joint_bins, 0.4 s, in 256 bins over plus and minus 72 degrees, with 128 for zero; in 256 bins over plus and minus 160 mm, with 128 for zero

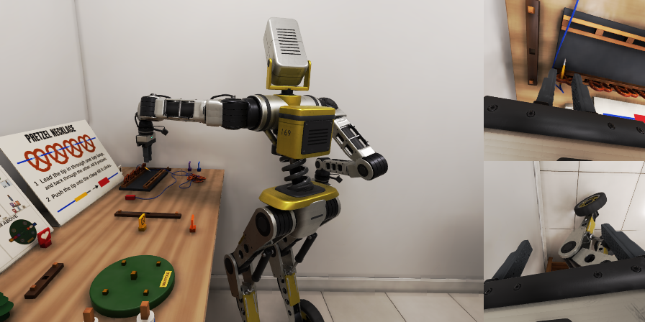R joints -57 0 19 135 15 -79 94, 80 -302 660, 0 -2 -100, -96 30 0, 110. L joints 91 45 -105 58 98 -79 66, 554 384 856, 0 1 -100, -82 58 0, 25. Torso joints 365. Base. Camera -709 678 1208, 80 -53 -27, -54 -84 4

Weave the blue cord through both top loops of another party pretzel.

128 128 128 128 128 128 128 255 126 127 127 127 129 130 128 57 128 128 128 128
